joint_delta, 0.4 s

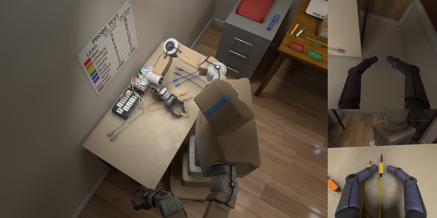R joints 89 44 -122 104 -54 44 95, 192 -208 17, -66 46 -59, 58 81 0, 20, tips 0 -18 146, 0 18 146. L joints 117 70 -109 139 -63 -27 55, 428 320 165, 67 -12 -73, 17 99 -1, 20, tips 0 18 146, 0 -18 147. Torso joints 451. Base. Camera 257 422 1389, 3 -43 -90, -100 -4 -2

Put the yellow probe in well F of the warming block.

R492497497492504495494497t500502500i500497500 L500499500499500500500499t500500500i500500500 B500500500
